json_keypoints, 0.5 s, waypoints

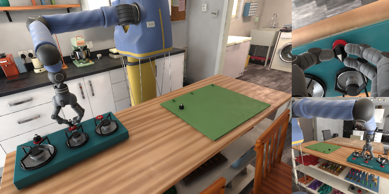R 467 -820 93, -1 -4 -100, 36 93 -4, 19, tips 0 -24 159, 15 17 160, -15 18 160. Base. Camera 1282 -838 584, -76 46 -47, 55 83 -7
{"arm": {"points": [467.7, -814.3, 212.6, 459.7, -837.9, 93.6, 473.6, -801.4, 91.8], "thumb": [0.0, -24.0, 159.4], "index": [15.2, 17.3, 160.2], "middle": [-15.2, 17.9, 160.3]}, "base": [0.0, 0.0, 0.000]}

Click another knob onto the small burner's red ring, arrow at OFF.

{"arm": {"points": [468.2, -814.2, 201.2, 462.6, -830.9, 81.8, 471.4, -808.1, 80.7], "thumb": [0.0, -18.4, 156.8], "index": [15.2, 13.3, 158.2], "middle": [-15.2, 13.1, 158.3]}}
